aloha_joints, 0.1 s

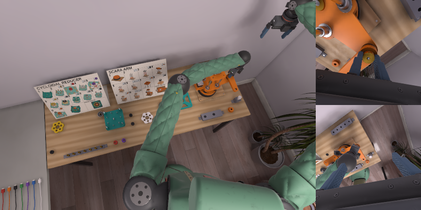R joints 118 41 -119 72 112 -87 22, 944 -406 517, 0 0 -100, 5 -100 0, 110. L joints 83 -10 -101 49 -89 77 -68, 884 -299 171, -1 -2 -100, 80 -60 1, 27. Torso joints 791. Base. Camera 170 178 1329, 35 3 -94, 8 -100 0
[1.450, -0.173, -1.756, 0.858, -1.547, 1.346, -1.181, 0.24, 2.055, 0.721, -2.074, 1.251, 1.951, -1.522, 0.378, 1.00, 0.791, 0.000, 0.000, 0.000]

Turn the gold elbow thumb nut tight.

[1.450, -0.172, -1.757, 0.859, -1.553, 1.353, -1.653, 0.21, 2.055, 0.721, -2.074, 1.251, 1.951, -1.522, 0.378, 1.00, 0.792, 0.000, 0.000, 0.000]
